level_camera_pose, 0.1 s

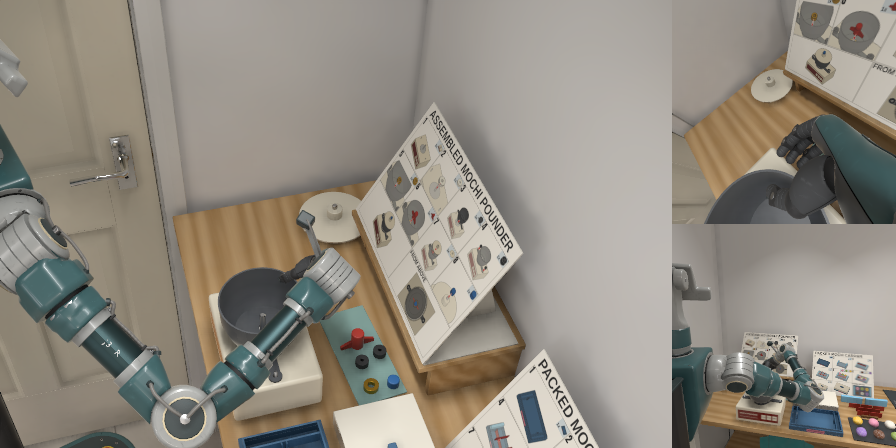R -45 1240 1090, -66 69 30, 64 30 71, 35, tips 15 22 124, 21 72 125, 4 71 125, -13 71 122, -28 74 109. Base. Camera 1449, 2 71 70, 100 -3 0
R489810523434569530564530571035t500500500i500500500m500500500r500500500l500500500 B500500500

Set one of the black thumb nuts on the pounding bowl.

R488808523434569530564530571034m500499500
